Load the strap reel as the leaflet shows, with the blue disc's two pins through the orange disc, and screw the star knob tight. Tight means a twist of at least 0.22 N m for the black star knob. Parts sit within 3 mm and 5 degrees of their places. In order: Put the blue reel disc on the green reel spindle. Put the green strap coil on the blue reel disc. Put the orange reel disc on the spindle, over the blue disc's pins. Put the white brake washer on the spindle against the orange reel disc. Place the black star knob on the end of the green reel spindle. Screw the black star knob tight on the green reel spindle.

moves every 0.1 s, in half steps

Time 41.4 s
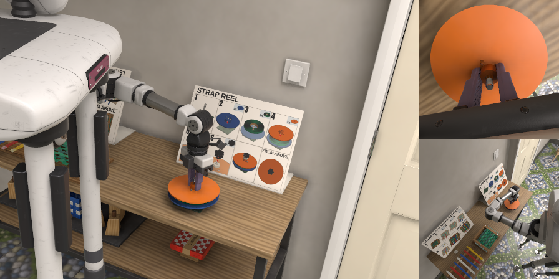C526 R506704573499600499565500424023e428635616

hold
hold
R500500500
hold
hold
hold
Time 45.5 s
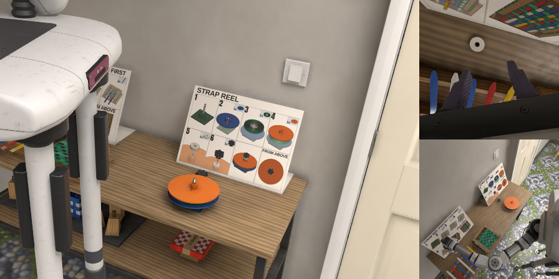C526 R353694679500600499600500508054e338633589

R459546532
R478554519
R491550511
R498532504
hold
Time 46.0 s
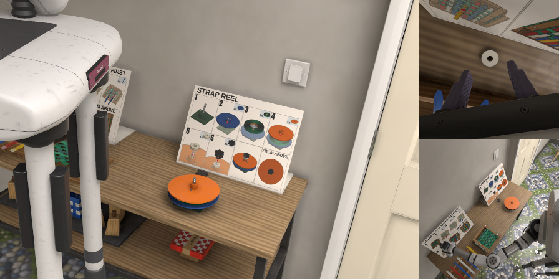C526 R349705682500600500600500509054e341638593

hold
hold
R501522503
R503542503
R504550502
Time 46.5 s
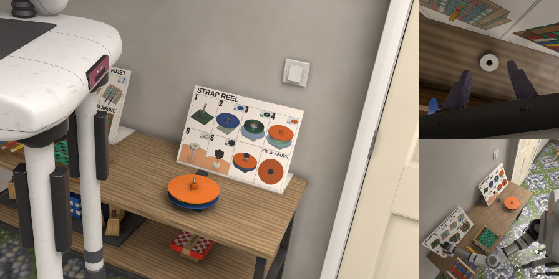C526 R349711683500600500600500509054e342641593

R501540503
R500534500
R500530500
R500520500
hold
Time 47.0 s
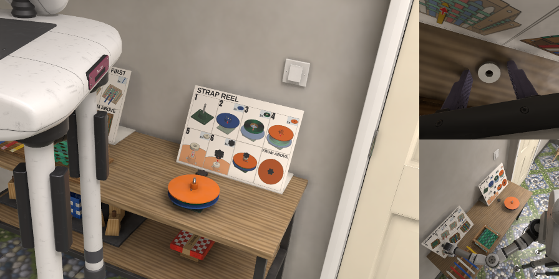C526 R349718683500600500600500509054e343645594

hold
R500500500500500500464
hold
hold
hold
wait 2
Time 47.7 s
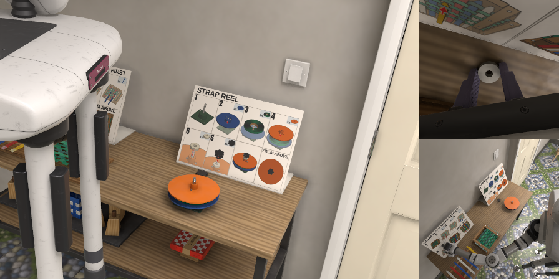C526 R349718683500600500600500509031e343645594

hold
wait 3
R500474500
R500444500
R503412497
R510398492
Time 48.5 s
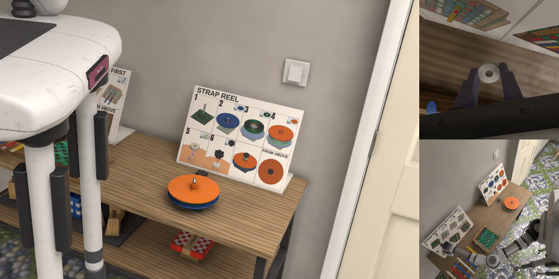C526 R349708683500600500600500509031e342640593

R532402477
R559422459
R579454444e471480467
R589480435
R594496433
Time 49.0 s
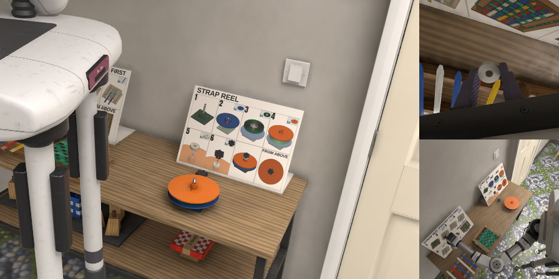C526 R365691672499600501600501509031e335631586

R597500432
R598500430
R598502430
R595502431
R597502432
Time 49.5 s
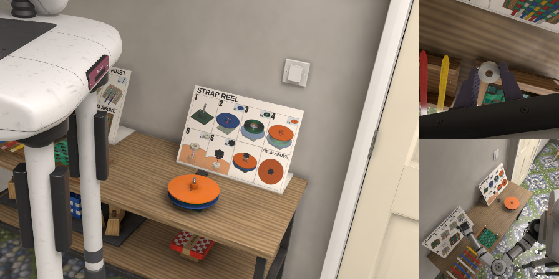C526 R389691655499600501600501509031e333630583

R598500430
R598500430
R595500431
R595502431e526502530
R597500432498500499500e535508538
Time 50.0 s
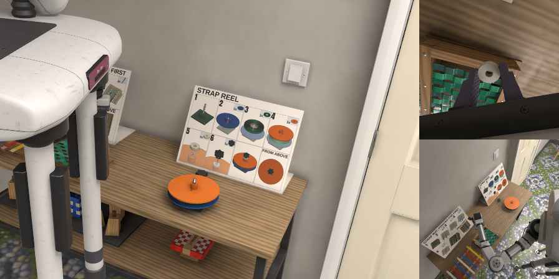C526 R414691637499600501600501509031e338628589

R597500432e539502540
R595500431e546496543
R596500430e555496547
R597498432e563496551
R595500431e567500551
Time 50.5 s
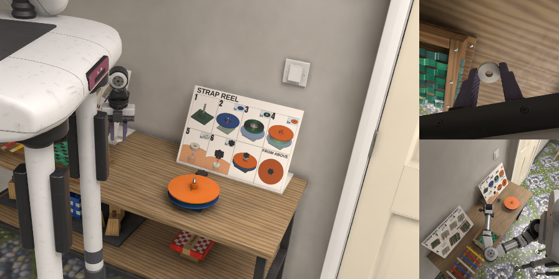C526 R436690621499600501600501509031e351628601

R595500431
R595500431
R595500431
R595500431
R596500430499500497500
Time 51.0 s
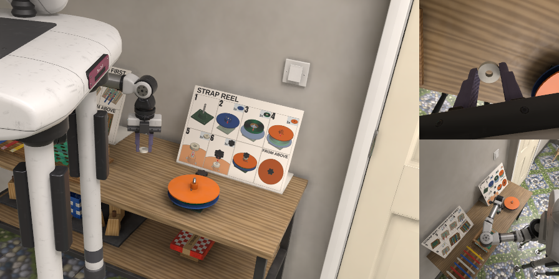C526 R461690604499600501600501509031e374627613

R596498430
R595498431
R595500431
R595500431
R593498432
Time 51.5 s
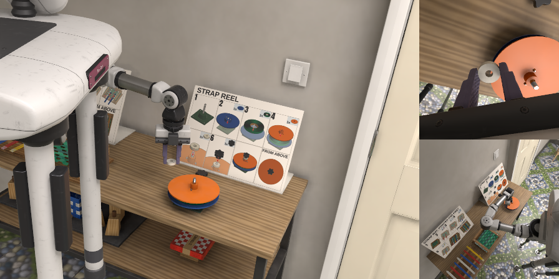C526 R486690586500600501600500509031e405626618

R586498436
R577502443
R556514460498500499500
R533524476
R513520491
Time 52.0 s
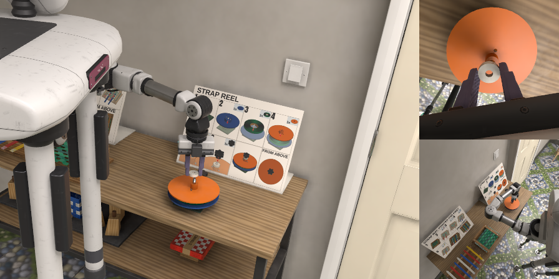C526 R505692573500600500600500509031e426627616

hold
R500500500
hold
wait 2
R502504501500502500500
R501508503500510500500
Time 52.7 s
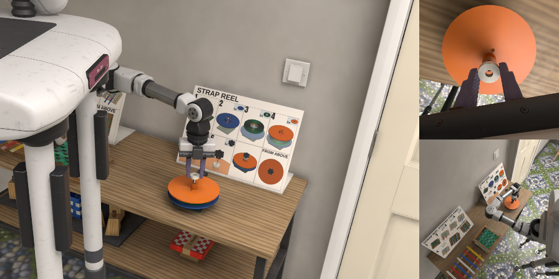C526 R506694572500600500600500509031e427628616

R500514500500520500500
R500516500500526500500
R500516500500526500500
R502514501500526500500
R500514500500526500500
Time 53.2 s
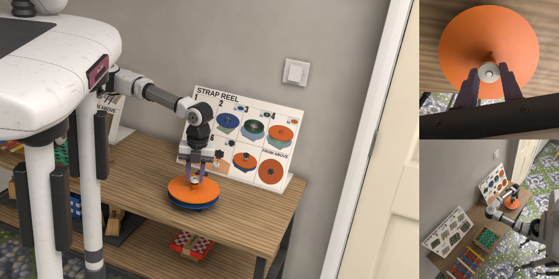C526 R506698572500600500599500488031e427630616

R500514500502524501500
R500512500502524501500
R500506500500526500500
R500500500501526498500
R500502500501526498500
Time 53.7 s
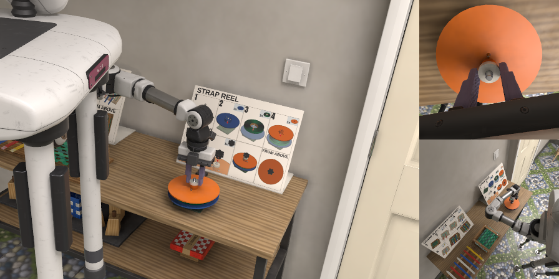C526 R506700572500600500595500468031e427631616

R500506500500526500500
R500508500500524500500
R500508500500524500500
R499506502500526500500
R501504503500524500500
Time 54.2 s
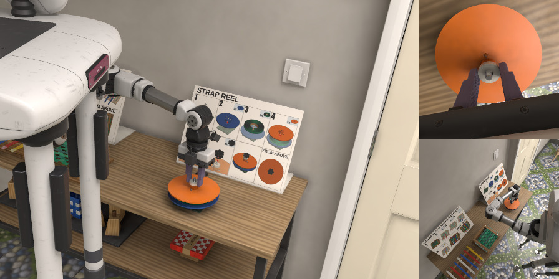C526 R506700572500600500584500446031e427631616

R501504503500516500500
hold
R500504500
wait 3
R500502500500498500515
hold
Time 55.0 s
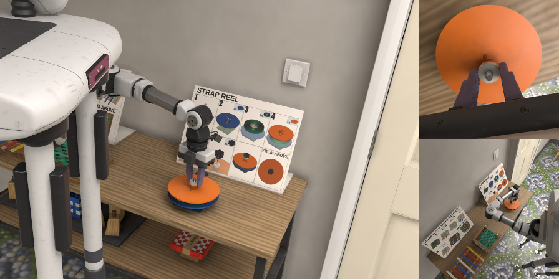C526 R506700572500600501580500440031e427631616

hold
hold
hold
hold
R501474503
R502450510500500500516
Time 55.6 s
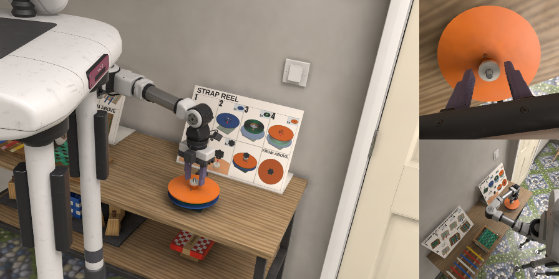C526 R506697573500600501580500440046e427630616

R508444541500494500500
R512460574500488500500
R519484599500484500500
R521502608500482500500
R521514613499482502500
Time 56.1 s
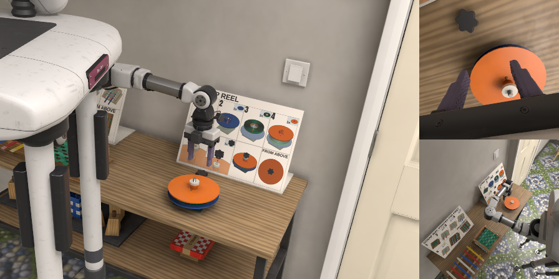C526 R510691594500600500587500450062e423626617

R519520608500482500500
R515534586500486500500
R511546562500490500500
R508552535
R503550517
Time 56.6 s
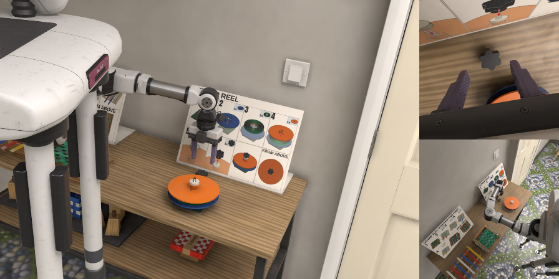C526 R513701611499600499591500458062e423632617

R500530504
R500512500
hold
hold
R500520496
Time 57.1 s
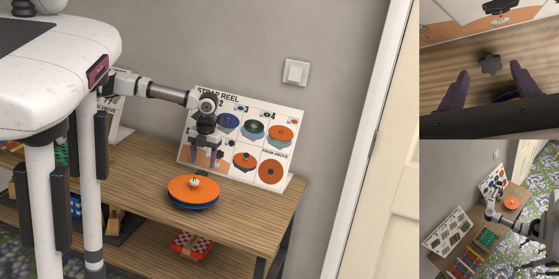C526 R513704612500600500591500458062e423634617

R500540491
R500546491
R500538496
R499534497501498498500
R500532500
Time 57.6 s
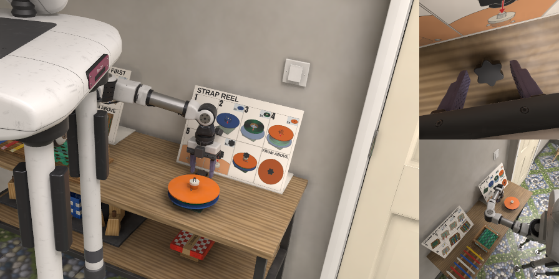C526 R513714610500600500591500459062e424638617

R500522500
hold
hold
R500498500500500500465
hold
hold
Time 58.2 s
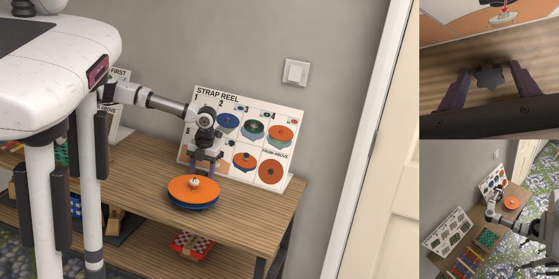C526 R513716610500600500591500459058e424640617

hold
hold
hold
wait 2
R500474500e497496501
R500446500
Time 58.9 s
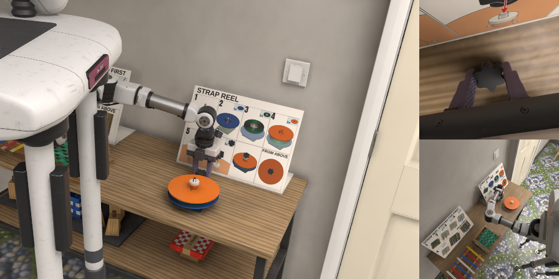C526 R513716610500600500591500459039e424640617

R499414497
R497400492500498500500
R496412480499478502500
R495438473499456502500
R496464474499436502500
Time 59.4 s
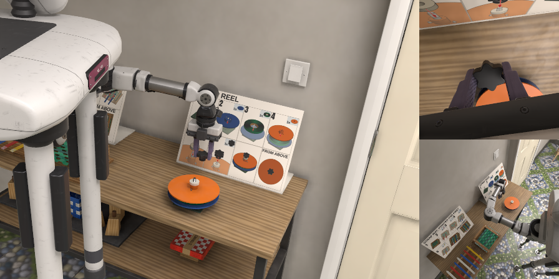C526 R512694607500600500596500473039e422629617

R497480479498422499500
R496488480498416499500
R496490480498414499500
R497492479499414502500
R497494477499416502500
